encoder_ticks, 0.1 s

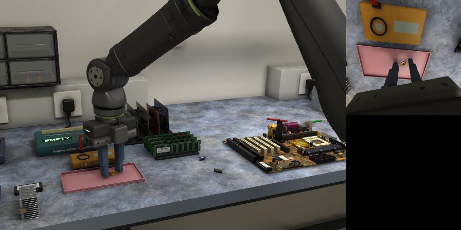R joints -37 42 82 0 56 16, 481 343 17, 0 0 -100, 36 -93 0, 28. Camera -325 509 404, 89 -35 -30, -36 -93 1
1631,2531,2981,2048,2680,2227,28

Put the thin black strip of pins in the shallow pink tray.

1635,2510,2986,2048,2695,2215,28
